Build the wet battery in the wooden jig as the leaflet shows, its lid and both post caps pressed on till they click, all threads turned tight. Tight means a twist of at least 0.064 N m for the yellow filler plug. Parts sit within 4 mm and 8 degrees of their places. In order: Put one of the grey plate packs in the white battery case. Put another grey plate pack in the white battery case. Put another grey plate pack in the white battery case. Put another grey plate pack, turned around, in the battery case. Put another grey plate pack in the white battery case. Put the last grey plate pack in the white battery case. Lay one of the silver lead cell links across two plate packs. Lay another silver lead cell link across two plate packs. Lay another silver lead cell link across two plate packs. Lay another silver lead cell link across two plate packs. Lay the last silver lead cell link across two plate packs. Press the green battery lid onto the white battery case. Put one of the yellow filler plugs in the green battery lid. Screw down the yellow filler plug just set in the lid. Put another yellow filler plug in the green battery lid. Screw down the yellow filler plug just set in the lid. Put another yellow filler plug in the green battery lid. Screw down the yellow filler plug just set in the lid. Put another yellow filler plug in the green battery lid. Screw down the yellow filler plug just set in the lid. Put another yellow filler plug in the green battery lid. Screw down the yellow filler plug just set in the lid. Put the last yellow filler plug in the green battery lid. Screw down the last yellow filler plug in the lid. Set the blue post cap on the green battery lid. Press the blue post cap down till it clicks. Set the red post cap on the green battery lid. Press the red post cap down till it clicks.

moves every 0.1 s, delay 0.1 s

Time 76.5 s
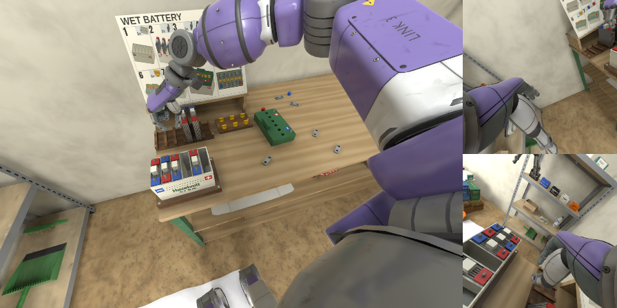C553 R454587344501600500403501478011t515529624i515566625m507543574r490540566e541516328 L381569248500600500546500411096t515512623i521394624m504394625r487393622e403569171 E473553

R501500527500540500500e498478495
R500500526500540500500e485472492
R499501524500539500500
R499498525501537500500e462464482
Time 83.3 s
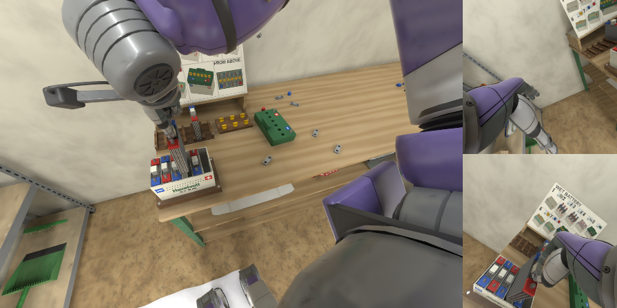C553 R466564316500600500471500596006t516532624i517562625m507545563r490543556e539485316 L381569248500600500546500411096t515512623i521394624m504394625r487393622e403569171 E473553

hold
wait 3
R500499499
R501502499
R501504500
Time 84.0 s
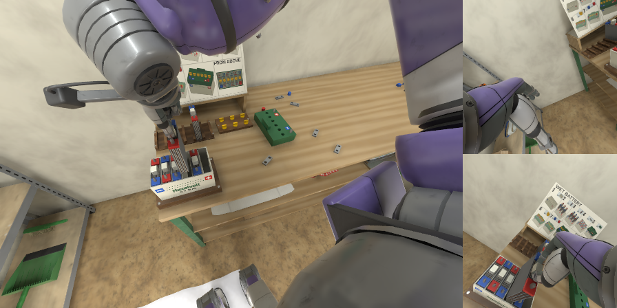C553 R466564316500600500471500596006t516532624i517562625m507545563r490543556e539486316 L381569248500600500546500411096t515512623i521394624m504394625r487393622e403569171 E473553

R501503500
R501503500t503520493
R502503500
R502504500
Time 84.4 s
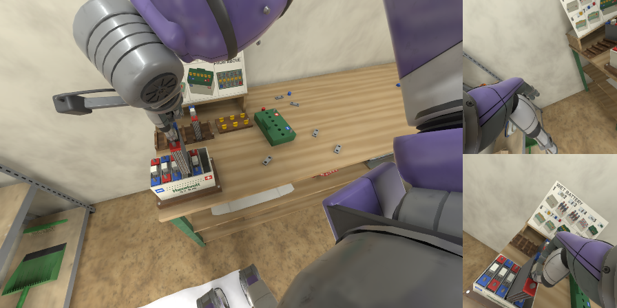C553 R467566316500600500471500596006t516532624i517562625m507545563r490543556e538487317 L381569248500600500546500411096t515512623i521394624m504394625r487393622e403569171 E473553

R501504500500501500500
R500504500
R500503500
R500503500
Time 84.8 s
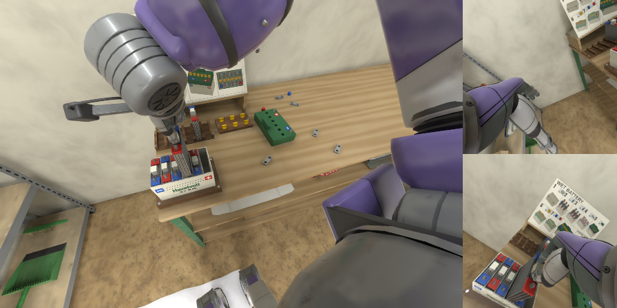C553 R467569316500600500472500596006t516533624i517562625m507545563r490543556e538488318 L381569248500600500546500411096t515512623i521394624m504394625r487393622e403569171 E473553

R501504499
R501504499
R500502500
R500500500
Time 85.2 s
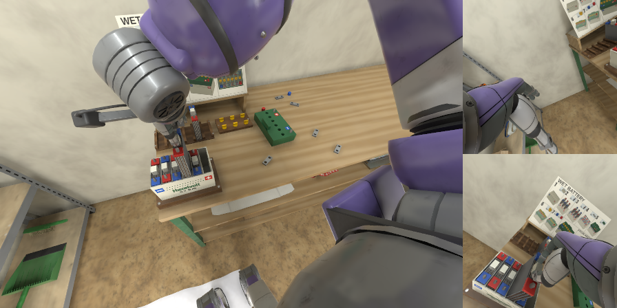C553 R467572316500600500472500596006t516533624i517562625m507545563r490543556e537490319 L381569248500600500546500411096t515512623i521394624m504394625r487393622e403569171 E473553

hold
hold
hold
R500505500
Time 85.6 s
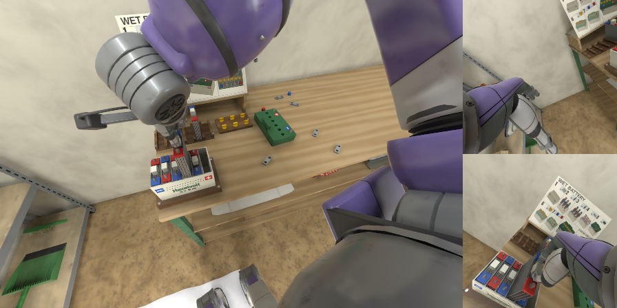C553 R467572316500600500472500596006t516533624i517562625m507545563r490543556e537490319 L381569248500600500546500411096t515512623i521394624m504394625r487393622e403569171 E473553

R499515499
R499528499e487513505
R499536499e481520508
R499540498e482525507
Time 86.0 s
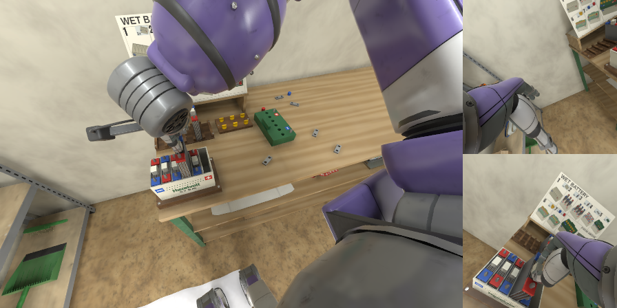C553 R467579316500600500472500596006t516533624i517562625m507545563r490543556e533494320 L381569248500600500546500411096t515512623i521394624m504394625r487393622e403569171 E473553

R500539498e483526506
R500528499
R500516499
R500506499
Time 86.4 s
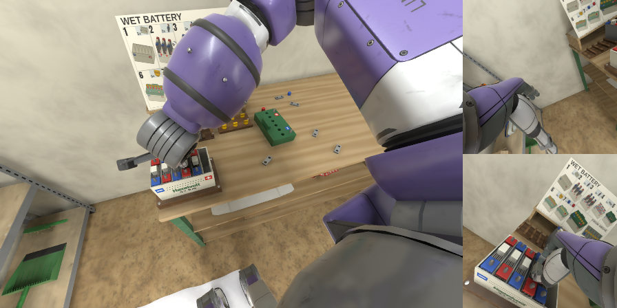C553 R467596315500600500472500596006t516533624i517562625m507545563r490543556e527504323 L381569248500600500546500411096t515512623i521394624m504394625r487393622e403569171 E473553

hold
hold
hold
R500498500500500500500
hold
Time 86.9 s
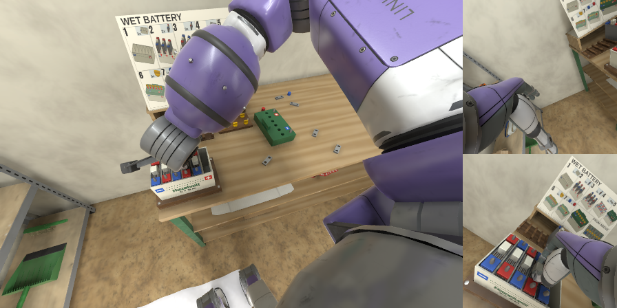C553 R466597316500600500472500596006t516533624i516562625m507545563r490543556e526505324 L381569248500600500546500411096t515512623i521394624m504394625r487393622e403569171 E473553

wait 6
R500500500t502514496i501487496
Rt500504499i500496499
Rt500499500i500501500
R500498500
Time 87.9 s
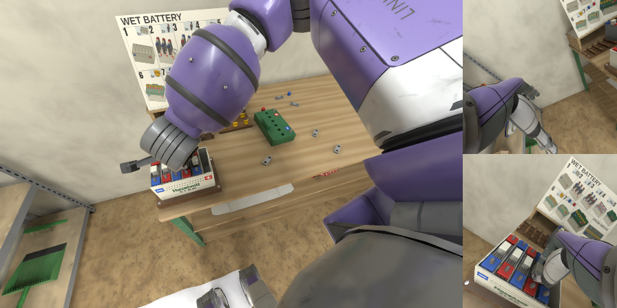C553 R466597316500600500472499596007t516532624i516563625m507545563r490543556e526505324 L381569248500600500546500411096t515512623i521394624m504394625r487393622e403569171 E473553

R500494499
R500487500
R500481501
R500479505t500499500m500500501r500500501
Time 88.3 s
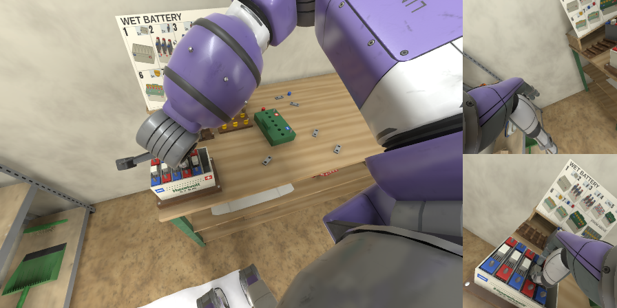C553 R466593316499600500472499596008t516531624i516563625m507545563r490543556e527504323 L381569248500600500546500411096t515512623i521394624m504394625r487393622e403569171 E473553

R500481512t500498500m500499505r500499505
R499487523i499501500m500498507r500497506e514490499
R498493534t499498501m500497505r500498507e516495501
R498496544i499502501m500498504r500499505e517501503
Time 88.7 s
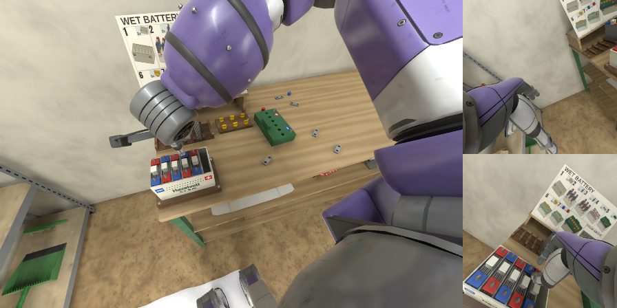C553 R466586323500600500472500596009t516529624i516564625m507544568r490541561e533498322 L381569248500600500546500411096t515512623i521394624m504394625r487393622e403569171 E473553

R497497550500499500500m500499503r500500504e517507505
R498500553e517517508
R498499555m499500502e513520508
R498498556m499501502e507514505
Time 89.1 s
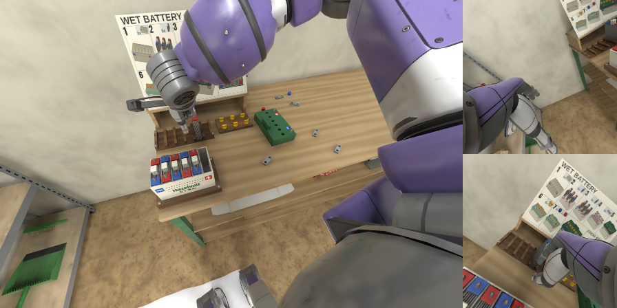C553 R465585344500600500471500596011t515528625i515566626m507542571r490540566e540502325 L381569248500600500546501411096t515512623i521394624m504394625r487393622e403569171 E473553

R497502553500500500500e499510503
R497503551
R497506545m500501501
R498510536m500501501
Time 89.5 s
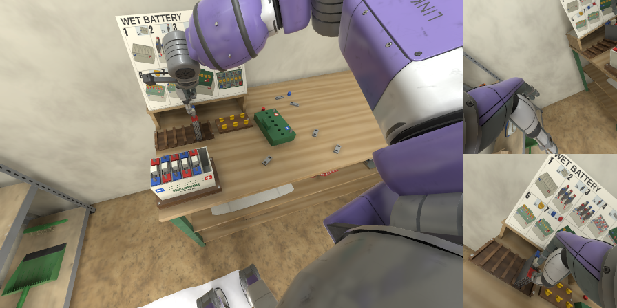C553 R465586367500600499471501596011t515528625i515566626m506543573r490540566e540508327 L381569248500600500546500411096t515512623i521394624m504394625r487393622e403569171 E473553

R498513526m500501501
R499513513
R499509504
R500505501
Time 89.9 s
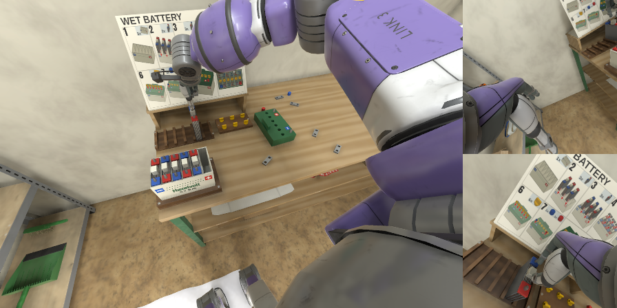C553 R464591376500600499471501596011t515528625i515566626m506543574r490540566e537514328 L381569248500600500546500411096t515512623i521394624m504394625r487393622e403569171 E473553

R500502500
hold
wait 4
R500506500
R500512500
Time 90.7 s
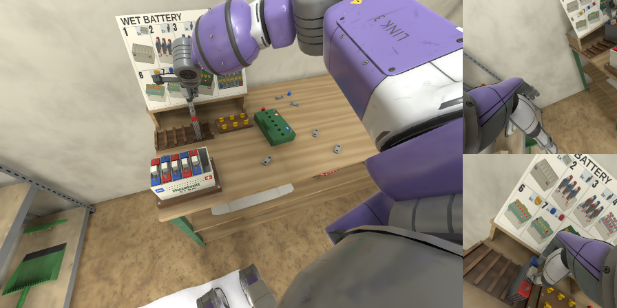C553 R464592376500600500471500596011t515528625i515566626m506544574r490540566e537515328 L381569248500600500546500411096t515512623i521394624m504394625r487393622e403569171 E473553

R500515500
R500513500
R500509500
hold
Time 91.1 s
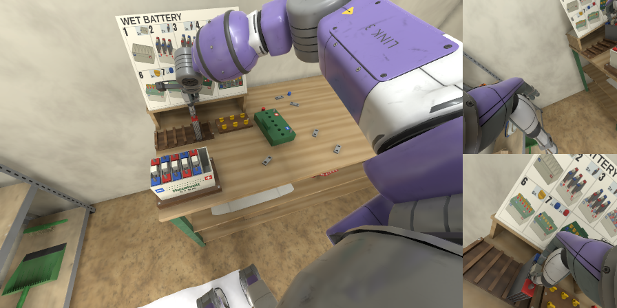C553 R464597376500600500471500596011t515529625i515566626m506544574r490540566e536518328 L381569248500600500546500411096t515512623i521394624m504394625r487393622e403569171 E473553

Rt500499500
hold
Rt500503500i500497500
Rt500505500i500494500
Rt501500500
Rt500504499i500496499
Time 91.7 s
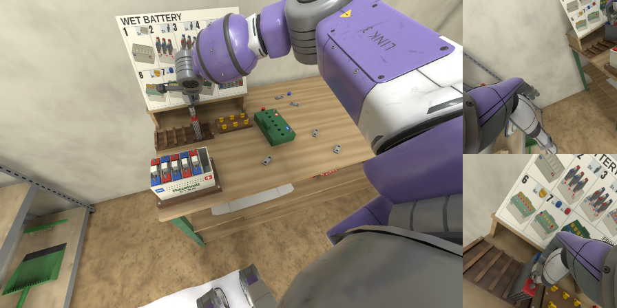C553 R464598376500600500471500596008t515531625i515563626m506544574r490540566e536518328 L381569248500600500546500411096t515512623i521394624m504394625r487393622e403569171 E473553

Rt501512496i502488496m500500498r500500498
Rt502521493i504481493m500500497r500500497
Rt502523491i504479491m500500497
Rt502523492i503478491m500500497r500500497
Rm500500497r500500497
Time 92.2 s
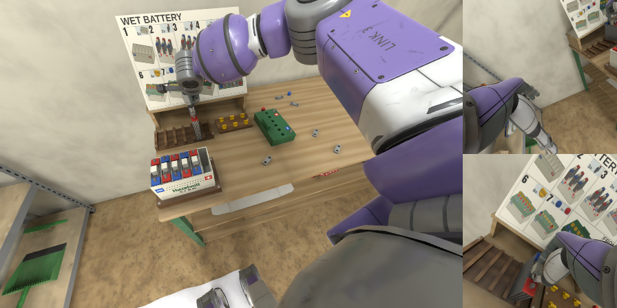C553 R464598376500600500471500596006t515532624i517561626m506544572r490540563e536518328 L381569248500600500546500411096t515512623i521394624m504394625r487393622e403569171 E473553

Rm500500497
Ri504479492m500500497r500500497
R500498500
R500496500m500500497r500501497
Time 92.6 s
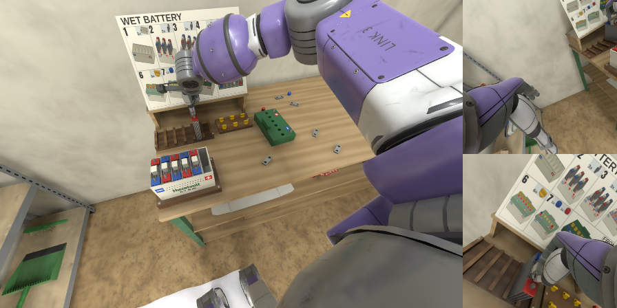C553 R464598376500600500471500596006t515532624i515561625m506544568r490540560e536518328 L381569248500600500546500411096t515512623i521394624m504394625r487393622e403569171 E473553

R500493500
R500490500i503478491m500500497r500501498
R499491500
hold
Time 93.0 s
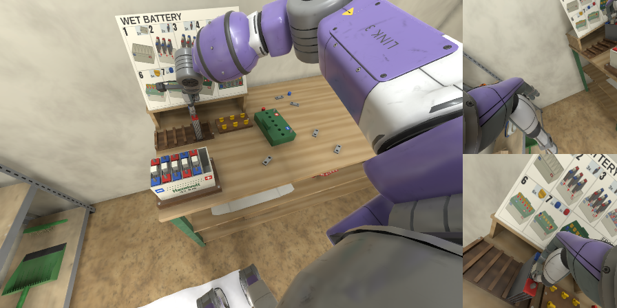C553 R464596376500600500471500596005t515532624i516561626m506544565r490541557e537518328 L381569248500600500546500411096t515512623i521394624m504394625r487393622e403569171 E473553

R499495500t503522492m500501498r500501499
hold
hold
hold
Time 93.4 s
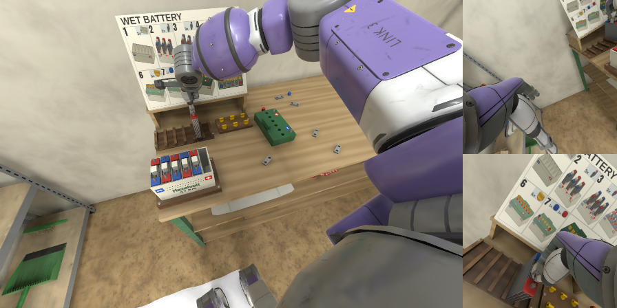C553 R464595376500600500471500596006t515532624i515561626m506545563r490542556e537517328 L381569248500600500546500411096t515512623i521394624m504394625r487393622e403569171 E473553

R501496499
R501493498
R501488495
R502482491
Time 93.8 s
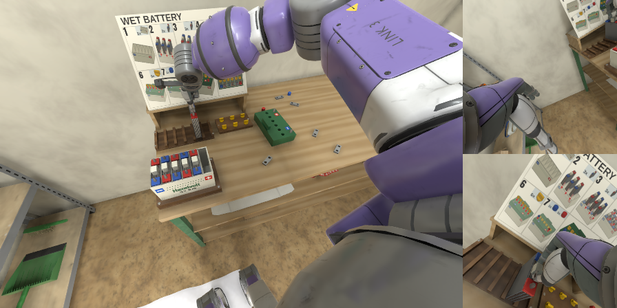C553 R464594376500600500471500596006t515532624i515561626m506545562r490542556e537516328 L381569248500600500546500411096t515512623i521394624m504394625r487393622e403569171 E473553

R505475484
R508469476
R510467468e519473494
R511467462e518474493
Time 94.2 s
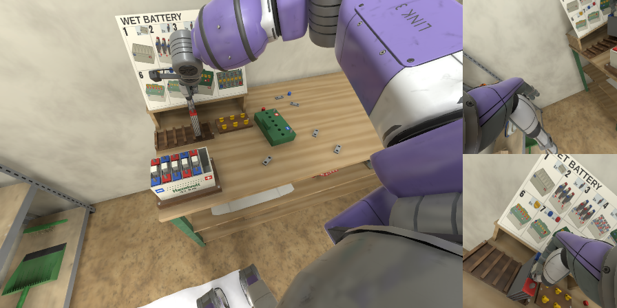C553 R466585370500600500471500596006t515532624i515561626m506545562r490542556e542510327 L381569248500600500546500411096t515512623i521394624m504394625r487393622e403569171 E473553

R512468458e519475492
R512470457e517477492
R513471457e515479490
R513470456e514478489
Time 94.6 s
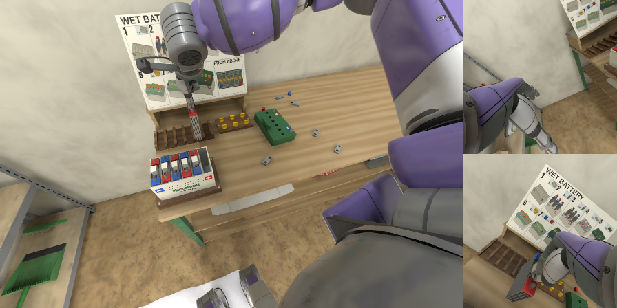C553 R471572353500600500471500596006t515532624i515561626m506545562r490542556e550500324 L381569248500600500546500411096t515512623i521394624m504394625r487393622e403569171 E473553

R514478455e512482490
R513480454e509483490
R512487457e505487492
R511495463e501490494
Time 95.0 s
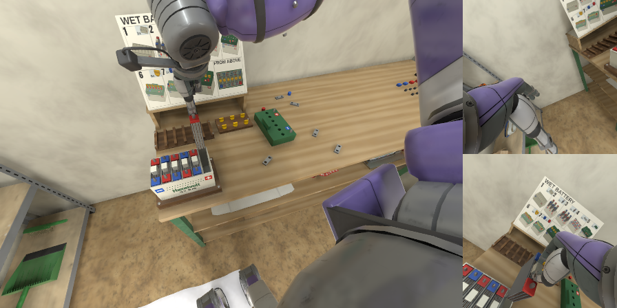C553 R476562333500600501471499596006t515532624i515561626m506545562r490542556e556492320 L381569248500600500546500411096t515512623i521394624m504394625r487393622e403569171 E473553

R508502472e498495497
R505504481e496498499
R503505490e498501501
R501502496e498498499
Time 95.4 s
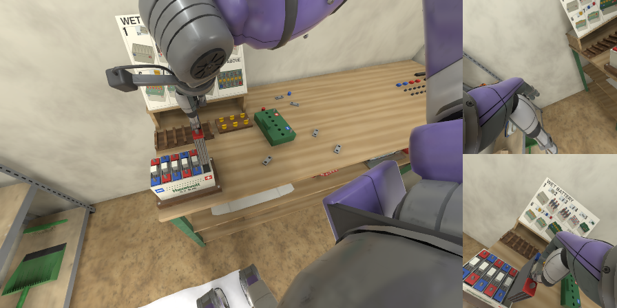C553 R480563321500600500471500596006t515532624i515561626m506545562r490542556e556490318 L381569248500600500546500411096t515512623i521394624m504394625r487393622e403569171 E473553

Re499500500
hold
hold
hold
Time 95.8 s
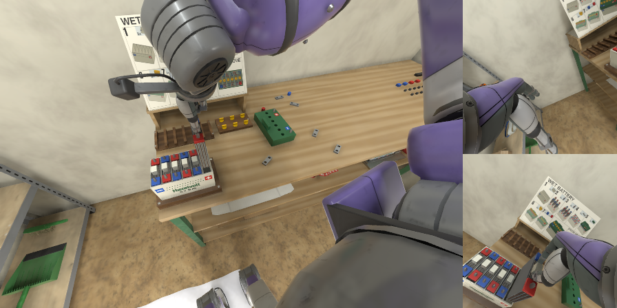C553 R480564320500600500471500596006t515532624i515561626m506545562r490542556e555490319 L381569248500600500546500411096t515512623i521394624m504394625r487393622e403569171 E473553

hold
hold
hold
R501499499
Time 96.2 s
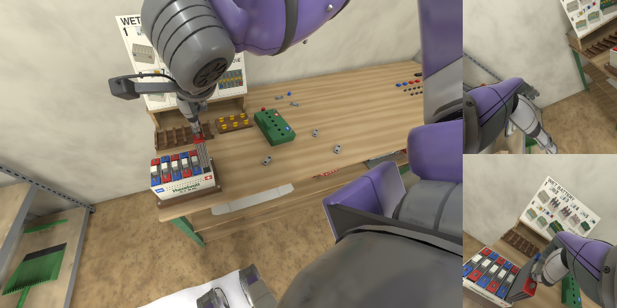C553 R480564320500600500471500596006t515532624i515561626m506545562r490542556e555490319 L381569248500600500546500411096t515512623i521394624m504394625r487393622e403569171 E473553

R501501499
R501503500
R501504500
R501504499
